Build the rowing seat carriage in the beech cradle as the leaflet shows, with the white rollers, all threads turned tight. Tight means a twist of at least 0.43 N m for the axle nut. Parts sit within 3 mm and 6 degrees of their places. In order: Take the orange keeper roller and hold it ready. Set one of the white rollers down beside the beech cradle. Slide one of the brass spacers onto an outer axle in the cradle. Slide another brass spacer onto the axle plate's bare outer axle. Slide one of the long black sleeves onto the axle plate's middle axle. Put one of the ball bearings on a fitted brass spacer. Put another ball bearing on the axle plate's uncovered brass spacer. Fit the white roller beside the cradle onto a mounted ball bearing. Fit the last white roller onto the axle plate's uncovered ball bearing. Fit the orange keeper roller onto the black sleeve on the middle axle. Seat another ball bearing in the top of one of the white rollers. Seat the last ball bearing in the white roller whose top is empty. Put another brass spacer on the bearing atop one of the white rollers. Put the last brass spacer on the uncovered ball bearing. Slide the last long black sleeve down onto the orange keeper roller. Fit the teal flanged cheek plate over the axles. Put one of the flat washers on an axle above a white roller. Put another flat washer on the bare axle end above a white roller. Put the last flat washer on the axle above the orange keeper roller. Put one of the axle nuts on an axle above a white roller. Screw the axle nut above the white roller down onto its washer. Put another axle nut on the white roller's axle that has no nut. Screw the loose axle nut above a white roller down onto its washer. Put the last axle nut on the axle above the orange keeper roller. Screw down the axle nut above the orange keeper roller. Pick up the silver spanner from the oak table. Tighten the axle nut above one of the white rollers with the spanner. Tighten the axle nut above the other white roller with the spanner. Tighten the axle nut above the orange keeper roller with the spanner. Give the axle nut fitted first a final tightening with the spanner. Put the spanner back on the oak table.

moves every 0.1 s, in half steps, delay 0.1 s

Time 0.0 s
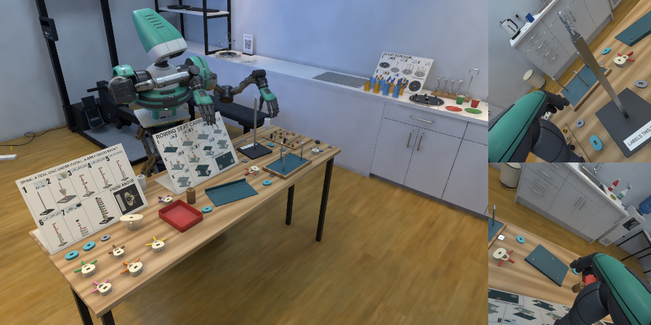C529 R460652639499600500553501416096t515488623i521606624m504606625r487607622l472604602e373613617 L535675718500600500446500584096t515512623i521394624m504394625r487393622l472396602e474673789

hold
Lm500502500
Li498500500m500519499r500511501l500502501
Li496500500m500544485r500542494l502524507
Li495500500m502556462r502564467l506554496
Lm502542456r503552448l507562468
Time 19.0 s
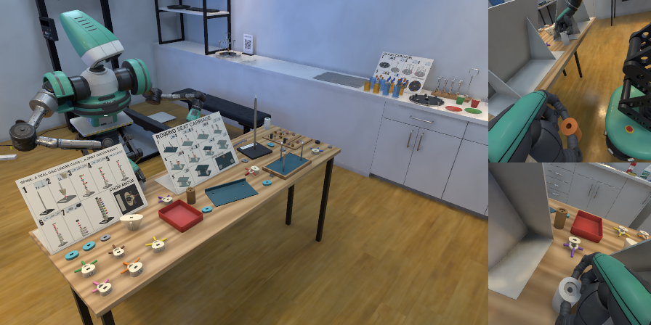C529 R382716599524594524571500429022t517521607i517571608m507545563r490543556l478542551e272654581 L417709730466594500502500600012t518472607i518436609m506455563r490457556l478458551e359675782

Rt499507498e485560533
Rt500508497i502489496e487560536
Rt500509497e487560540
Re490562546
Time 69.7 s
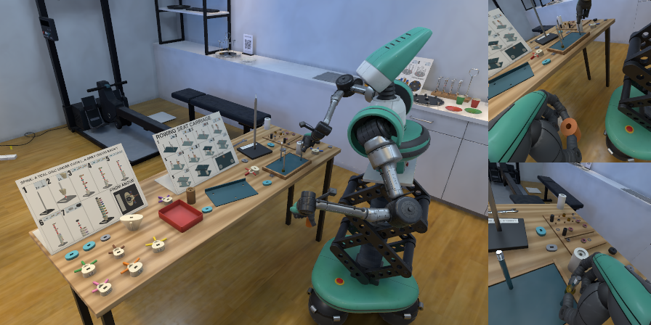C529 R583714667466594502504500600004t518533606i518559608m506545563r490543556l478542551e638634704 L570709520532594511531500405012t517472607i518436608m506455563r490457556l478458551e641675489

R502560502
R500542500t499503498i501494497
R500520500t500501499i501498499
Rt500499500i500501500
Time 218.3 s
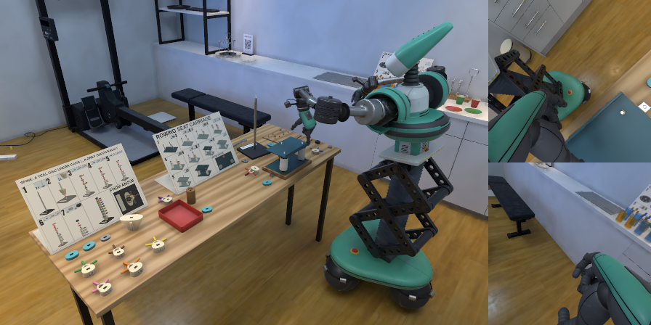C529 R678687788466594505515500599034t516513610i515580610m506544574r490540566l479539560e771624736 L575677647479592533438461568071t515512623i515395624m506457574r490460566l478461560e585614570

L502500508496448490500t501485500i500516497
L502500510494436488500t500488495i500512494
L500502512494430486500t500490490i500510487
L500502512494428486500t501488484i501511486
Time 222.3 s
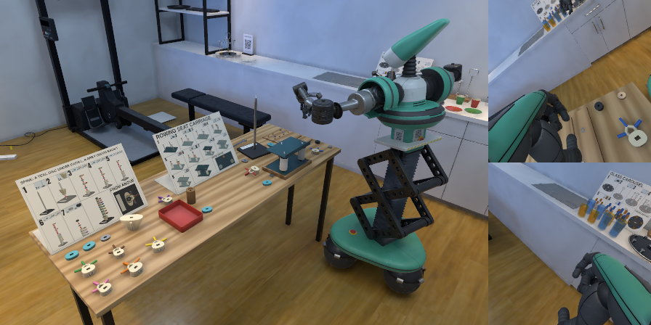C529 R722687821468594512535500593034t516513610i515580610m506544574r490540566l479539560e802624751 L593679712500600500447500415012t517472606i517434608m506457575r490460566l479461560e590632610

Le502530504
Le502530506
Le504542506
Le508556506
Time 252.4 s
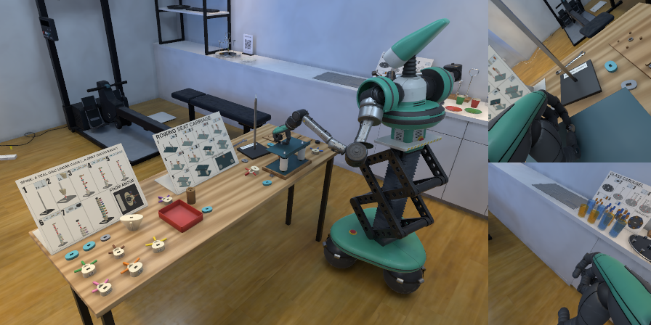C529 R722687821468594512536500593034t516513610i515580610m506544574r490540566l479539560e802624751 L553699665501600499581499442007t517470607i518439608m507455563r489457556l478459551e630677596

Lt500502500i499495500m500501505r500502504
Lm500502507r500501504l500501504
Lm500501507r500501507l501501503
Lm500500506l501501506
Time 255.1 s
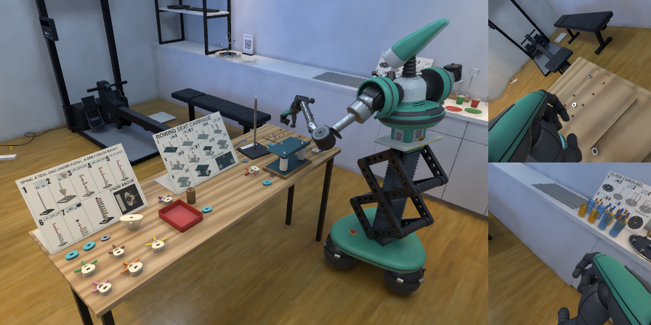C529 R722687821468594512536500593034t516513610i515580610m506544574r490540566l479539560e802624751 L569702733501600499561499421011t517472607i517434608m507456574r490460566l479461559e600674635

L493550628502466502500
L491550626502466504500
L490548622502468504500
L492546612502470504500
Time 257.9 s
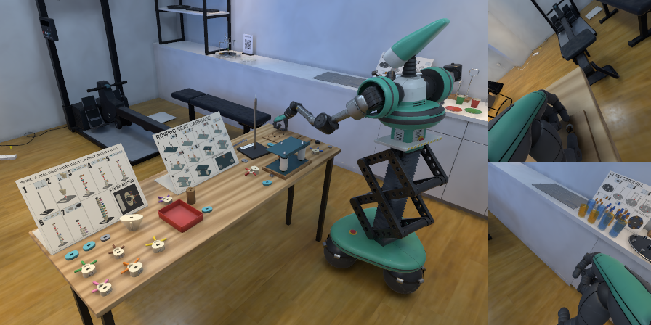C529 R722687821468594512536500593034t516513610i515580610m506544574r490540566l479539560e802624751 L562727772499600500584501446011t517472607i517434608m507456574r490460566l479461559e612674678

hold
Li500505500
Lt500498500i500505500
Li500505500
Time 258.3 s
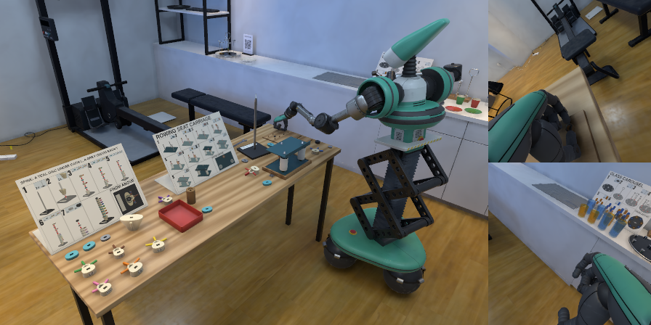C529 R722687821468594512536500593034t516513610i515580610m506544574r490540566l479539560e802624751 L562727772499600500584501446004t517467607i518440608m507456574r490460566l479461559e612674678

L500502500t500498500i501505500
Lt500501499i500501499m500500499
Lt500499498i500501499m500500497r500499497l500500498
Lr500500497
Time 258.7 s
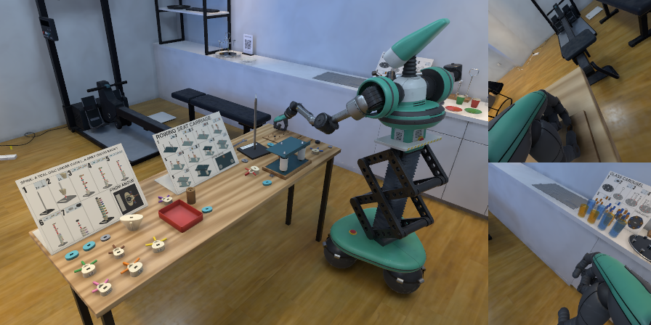C529 R722687821468594512536500593034t516513610i515580610m506544574r490540566l479539560e802624751 L562727772499600500584501446003t517468606i518442607m507456573r490460565l479461559e612674678

Lt501496498i501503499m500500497l500500497
Lt501497499m500500497r500500497
Lm500500497l501499498
Li500503499m500500497r500499497l501499498
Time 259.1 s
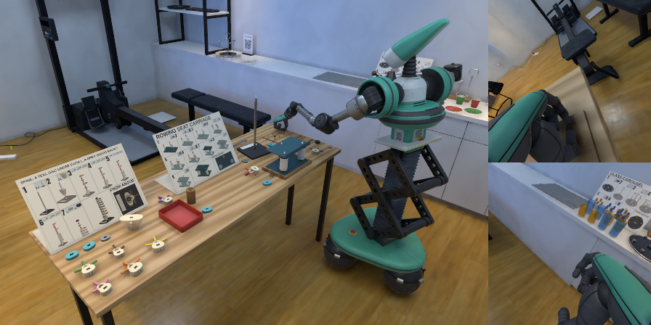C529 R722687821468594512535500593034t516513610i515580610m506544574r490540566l479539560e802624751 L562727772499600500584501446002t518466606i519442607m507456569r490460561l479460556e612674678

L502496500m500500497
L500484498
L498470494500502500500
L496454486500506500500
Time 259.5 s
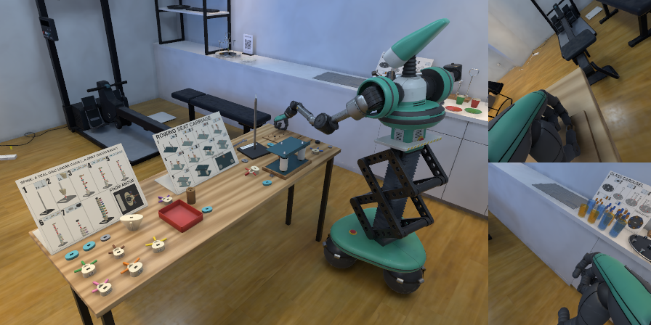C529 R722687821468594512535500593034t516513610i515580610m506544574r490540566l479539560e802624751 L562724772499600500584501446002t518466606i518442608m507456566r490459560l479460554e611674677

L491450464500516498500
L481450431500530498500
L472452401500544498500
L470450385500552498500
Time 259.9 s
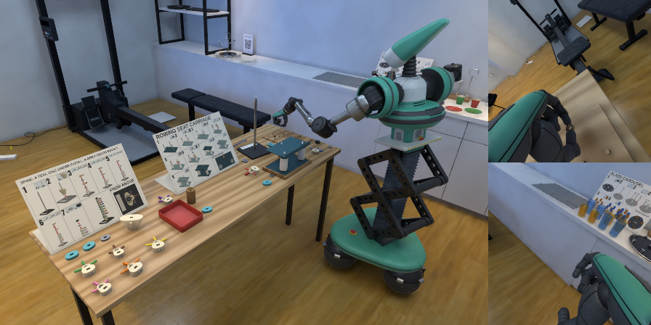C529 R722688821468594512535500594034t516513610i515580610m506544574r490540566l479539560e802624751 L560716762499600500575501434002t518466606i518442608m507456566r490459560l479460554e607676668

L468448377500556498500
L469448375500558498500
L470448377500558498500
L468448377500556498500
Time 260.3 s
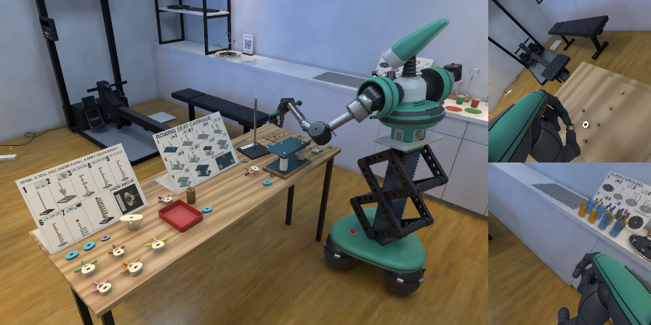C529 R722687821468594512535500594034t516513610i515580610m506544574r490540566l479539560e802624751 L553704734499600500540500408002t518466606i518442608m507456566r490459560l479460554e596669636

L468448377500556498500
L468448377502556496500
L468448377502558496500
L467448375500558498500
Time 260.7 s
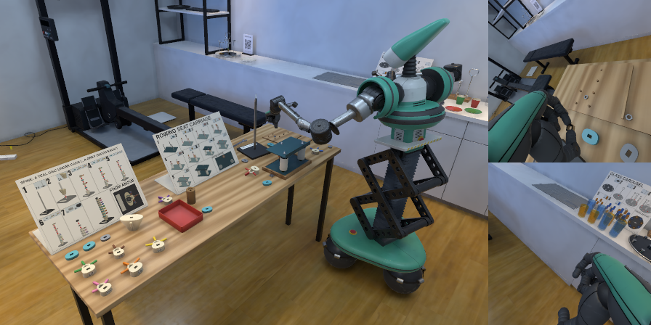C529 R722687821468594512535500594034t516513610i515580610m506544574r490540566l479539560e802624751 L547695713500600501507501400002t518466606i518442608m507456566r490459560l479460554e594661622

L475452375500554498500
L487458372500550498500
L509472372498542498500
L531490373498528498500i501504498r500499499l500500499
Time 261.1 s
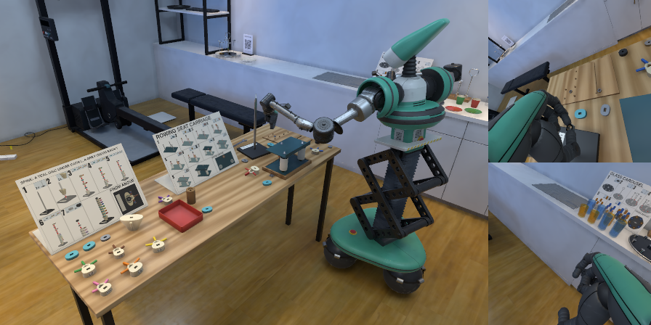C529 R722687821468594512535500594034t516513610i515580610m506544574r490540566l479539560e802624751 L544685684499600502467501406002t518466606i518442608m507456566r490459560l479460554e596656611

L539508371498510498500t499499500
L529520367496494498500
L515528365496482496500
L505530370496474496500e564518448
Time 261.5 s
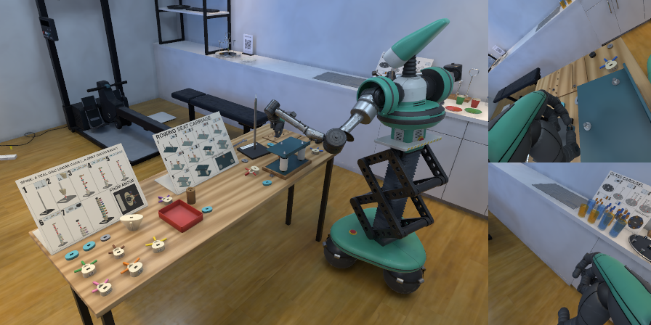C529 R722687821468594512535500593034t516513610i515580610m506544574r490540566l479539560e802624751 L550688658500600501468501405002t518467607i519442608m507456566r490458559l479460553e610666601

L500528386498474498500e554506452
L499520410498478500500
L500514442498486500500
L501506472
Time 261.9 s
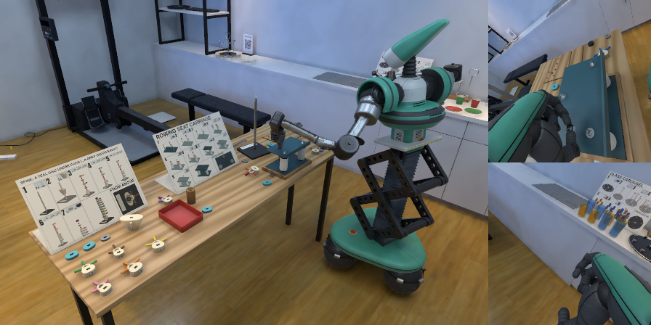C529 R722687821468594512535500593034t516513610i515580610m506544574r490540566l479539560e802624751 L550693639500600501482501402002t517467607i519442608m507456566r490458559l479460553e619668594

hold
L498500500498500498500
hold
L500500500
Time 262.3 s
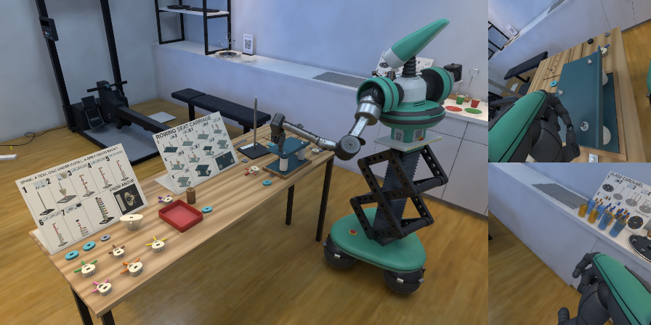C529 R722687821468594512536500593034t516513610i515580610m506544574r490540566l479539560e802624751 L550693638501600500483500401002t517467607i519442608m507456566r490458559l479460553e618667594

L510502500
L522504497
L526508497
L516514499
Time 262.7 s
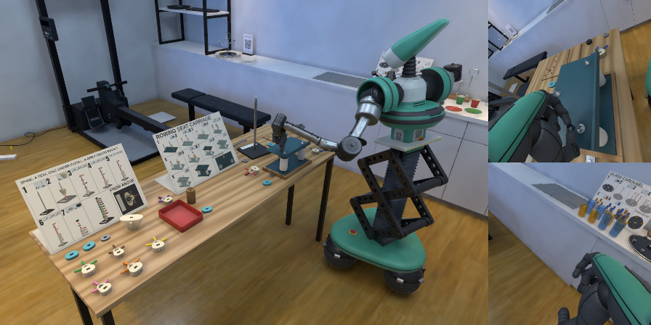C529 R722687821468594512535500593034t516513610i515580610m506544574r490540566l479539560e802624751 L553694638501600500483500401002t517467607i519442608m507456566r490458559l479460553e622669593

L506516500
L500516500
L500512500
hold
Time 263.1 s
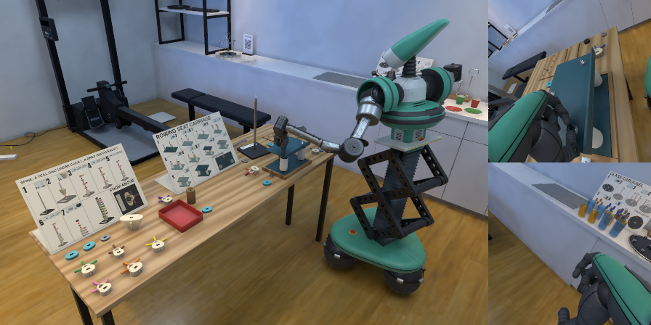C529 R722687821468594512535500593034t516513610i515580610m506544574r490540566l479539560e802624751 L554697638501600500483500401002t518467606i519443607m507456566r490458559l479460553e623670593

Lt500497498i500503499
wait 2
L500504498500514500500t501495498i501506498m500499499r500500499
L500504496500532502500m500499498r500499498l500499499e480470491
L500504496500568502500m500499498l500499498e451424480
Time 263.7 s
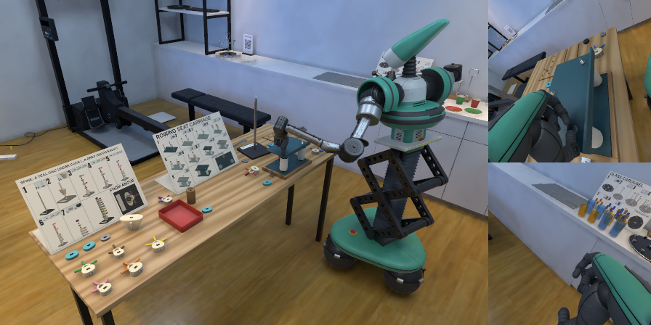C529 R722687821468594512536500593034t516513610i515580610m506544574r490540566l479539560e802624751 L554697638500600500477500403002t518466606i518443608m507456566r490458559l479460553e621668593

L502504498500602500500t500495498m500500498r500499498e425388485
L502504498500620498500e410384509
L500504498500618498500t500497499i501504498m500500499
L500504498500596498500t500499499i500502499m500500501
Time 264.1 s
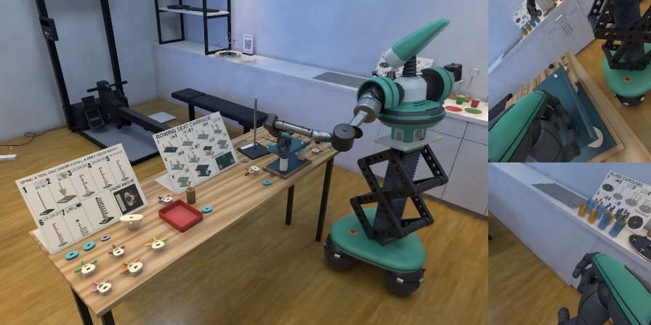C529 R722688821468594512536500593034t516513610i515580610m506544574r490540566l479539560e802624751 L555697638500600500419500441002t518466606i518442608m507455564r490457557l478459551e605647594

L500504498500564498500t500501500i500499500r500500501
L498504496500516500500t500502500m500500501
L498502496500470500500t500503501i500498500e514508488
L498502498500424500500t500503501i500498500
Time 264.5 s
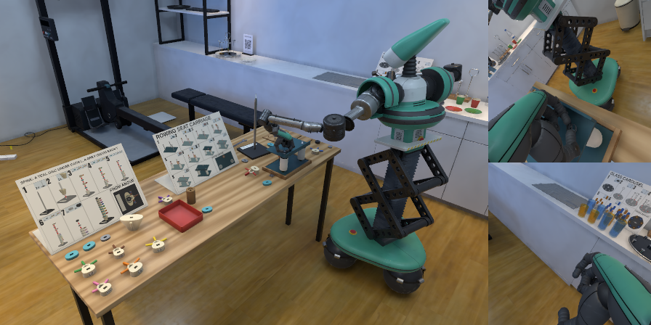C529 R722687821468594512535500594034t516513610i515580610m506544574r490540566l479539560e802624751 L555698638500600500405500469004t518467606i518440608m507455564r490457557l478459551e603645596

L498500498500394500500t500504500i499497499
L498500498500380500500t500502500e580554455
L500498496500382500500t500497500i500500499m499501510r500502509l501502508
L500498496500406500500t500495500i500500501e577534465
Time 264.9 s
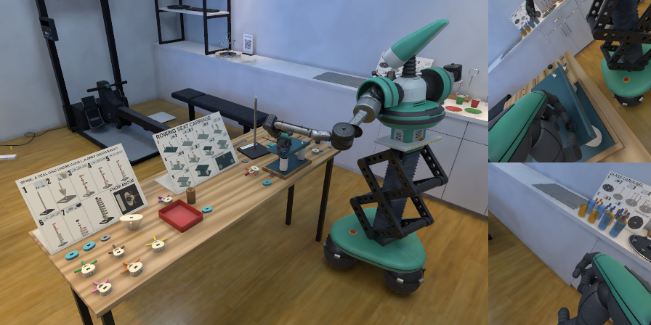C529 R722687821468594512535500593034t516513610i515580610m506544574r490540566l479539560e802624751 L554698638500600499450500413009t518470606i518437607m507455565r490457558l478459552e617655587

L500500498502438502500
L500500500502486502500t500499500i500500501
L500500502500530500500t500497498i501506497m500500499r500500499l500500499
L500500502500576500500t499501500i500503499m501500500r500501500l500500501
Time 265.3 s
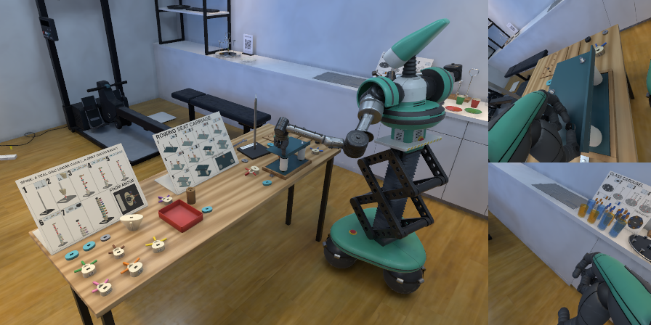C529 R722687821468594512536500593034t516513610i515580610m506544574r490540566l479539560e802624751 L554697637500600500480500402004t518466606i518437608m506457574r490459566l479461559e621657586

L500500504500606500500t500500499i501503498l500501500e417450535
L500498504500620500500t501492496i502509496m500500498r500500498l500500499
L502498502500620500500r500500498
L502498500500596498500t500497499i500503499m500500499r500500499l500499500
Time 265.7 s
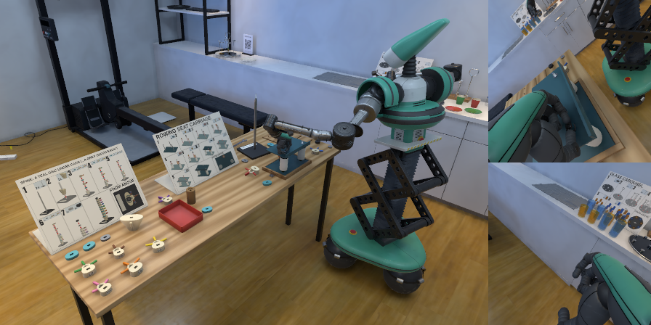C529 R722687821468594512536500593034t516513610i515580610m506544574r490540566l479539560e802624751 L554698638499600500419500441002t518465605i519440607m506457573r490460565l479461559e605647594

L502498498500562498500t499502501i499499500m500500501r500500501l500500501
L500500498500514500500t499503501i499497500m500500502
L500500498500468500500t499504502r500500501e514508488
L498500498500424500500t500502500
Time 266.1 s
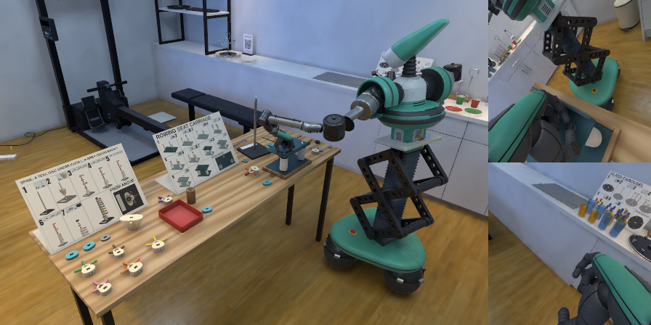C529 R722687821468594512535500593034t516513610i515580610m506544574r490540566l479539560e802624751 L555698638500600500405500469004t518466606i518438607m506457573r490460565l478461559e603645596

L498500498500394500500t500502500i500499500
L500500498500380500500t500502500i500499500e580552453
L500500498500382500500t500498500i500502500m500500501
L500498496500404500500t500496500i500504500
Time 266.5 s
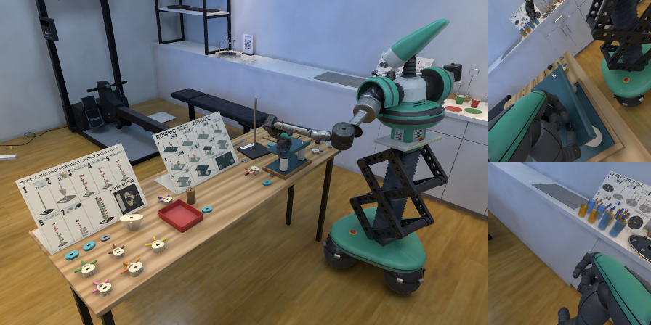C529 R722687821468594512535500593034t516513610i515580610m506544574r490540566l479539560e802624751 L554698638500600500450500413007t518469606i518437607m506457574r490460566l478461559e617655587

L500498498500436502500
L500500500500486502500t500499499i500501499
L500500502500532500500t501494497i501506497m500500498r500499498l501500499
L498500502502576500500t502487493i503513493m500500497r500500497l501500497e435468524
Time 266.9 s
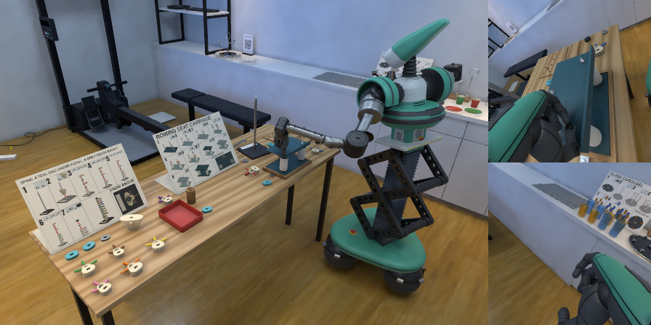C529 R722687821468594512536500593034t516513610i515580610m506544574r490540566l479539560e802624751 L554698637500600500479500402002t518465606i518439607m506457574r490460566l478461559e621657586

L500500504502606500500t502483490i503516490m500500497
L502500502500620500500m500500497r500500497
L502500502500618500500t501487493i500513493l500500499e426444545
L502500500500594500500t500496498i499505498m500500501r500499500l500500501
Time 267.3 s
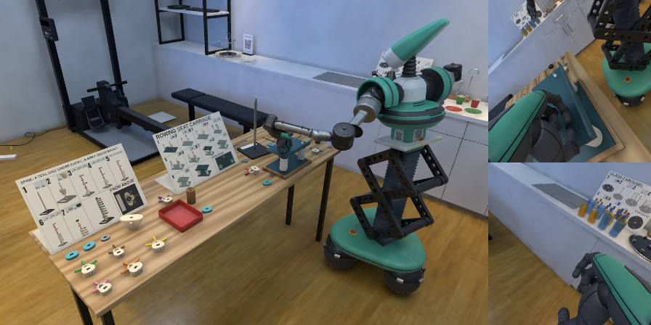C529 R722687821468594512536500593034t516513610i515580610m506544574r490540566l479539560e802624751 L554698638500600500426500433000t518464605i521440607m506457571r490460562l479461556e609650592

L502500500500562500500t500501500i501500500r500500502
L500500500498514498500t500502500i501499500
L498500500498468500500t500503501i500497500
L498500498500424500500i500497499e539530471
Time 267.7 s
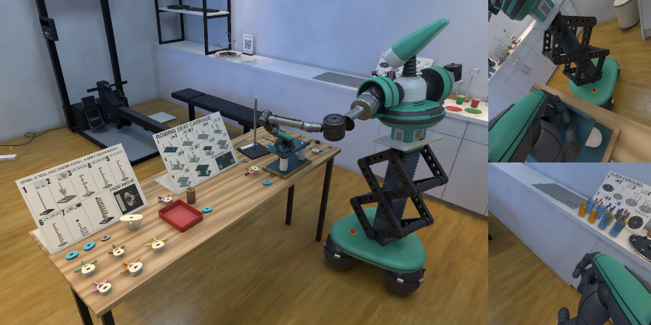C529 R722688821468594512535500593034t516513610i515580610m506544574r490540566l479539560e802624751 L554698638500600500405500469002t518465606i519439608m506457572r491460563l479461557e603645596

L500500496500394500500t500502500
L500500496500380500500i500499500m500500501
L500500498500382502500t500497500i499502501m500500502r499500503l500500502e590550455
L500498498500404502500i499504501m500500502
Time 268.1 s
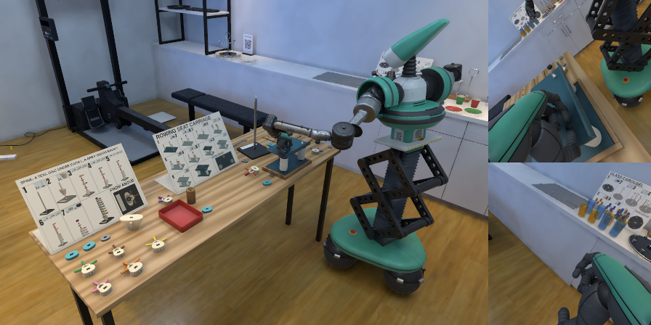C529 R722687821468594512535500593034t516513610i515580610m506544574r490540566l479539560e802624751 L554698638500600499450500413006t518467606i519437607m506457572r491460564l479461557e617655587

L500498498502436500500r500500502
L500498500502486500500t500500499i500501499
L500500502500532500500t501493496i501507496m500500498r500500498l500500498
L500500502500576502500t502486491i503513491m500500497r500500497
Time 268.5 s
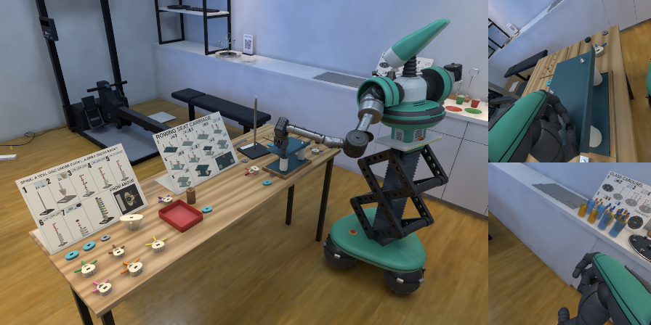C529 R722687821468594512536500593034t516513610i515580610m506544574r490540566l479539560e802624751 L554698637500600500479500402002t518465606i518439608m506457574r490460566l479461559e621657586

L500500502502604500500t502483490i503515490m500500497l501500497e419454535
L502500502500620500500i502516491m500500497r500500497
L502498502500618500500t501488494i499513493
L502498502500594500500t500496498i501505498m500500501r500500501l500500501
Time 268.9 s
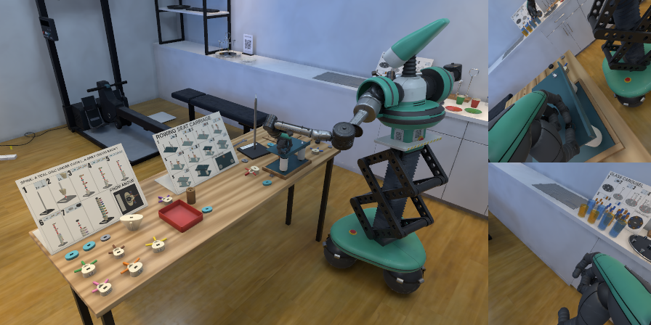C529 R722687821468594512535500593034t516513610i515580610m506544574r490540566l479539560e802624751 L554698638499600500419500441001t518464606i519440607m506457570r490460562l479461556e605648594

L500500502500562498500t500500499i503500499
L500500500500514500500t500502499i503499499
L500500498500468500500t500503500i502498499e512506488
L500500498500424500500t500503502i501498500
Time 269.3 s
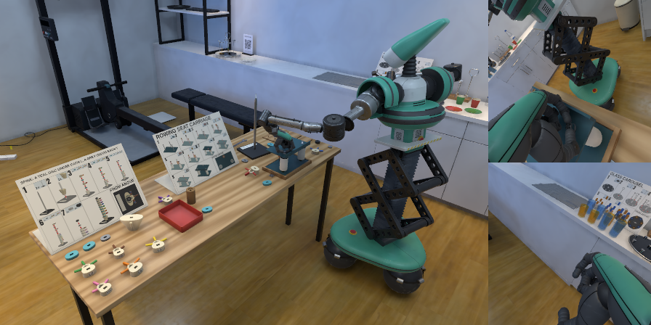C529 R722688821468594512536500593034t516513610i515580610m506544574r490540566l479539560e802624751 L554698638500600500404500472001t518465605i521439607m506457571r490460564l479461557e602645597

L498500498498394500500t500502500
L498500498500380500500t500502500i499498501m500500501r500500501l500500501e580556455
L500500496500382500500t499497500i496502501m500500503r500500502l500500502
L500498496500404500500i497504501
